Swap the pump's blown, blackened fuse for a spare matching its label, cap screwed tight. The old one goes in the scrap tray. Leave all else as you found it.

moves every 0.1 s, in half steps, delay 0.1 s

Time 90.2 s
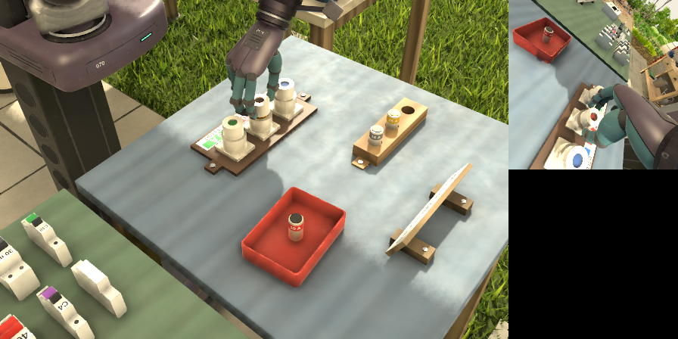C545 R496647441500600500442500418041t515519624i524575625m507575625r490540566l478539559e445552428

R497498500500378500500
R499498501500378500500
R496498502500376500500e393480478
R496498502500376500500
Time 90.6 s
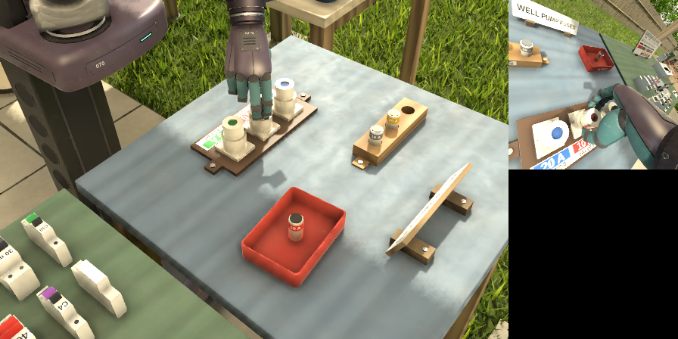C545 R497647441500600500513500401041t515519624i524575625m507575625r490540566l478539559e432547427

R496498502500376500500
R497498500500380497500e371514472
R497498500500392497500
R499498499500410497500t500505500i500495500m500495500
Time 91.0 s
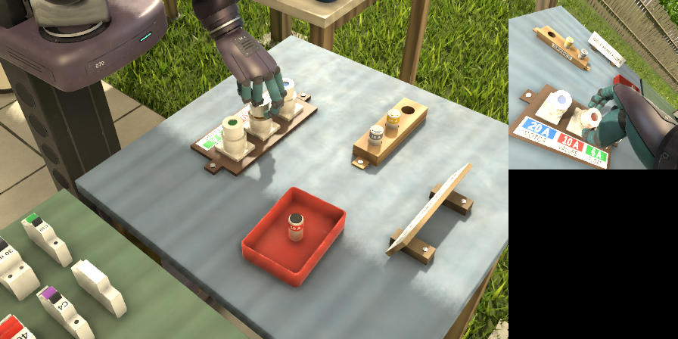C545 R496647441499600500582501443041t515519624i524575625m507575625r490540566l478539559e406546422

R500496497500442497500e446514491
R501496499501472499500m500495500
R500498500501490499500t500504500i500495500m500494500
Rm500494500
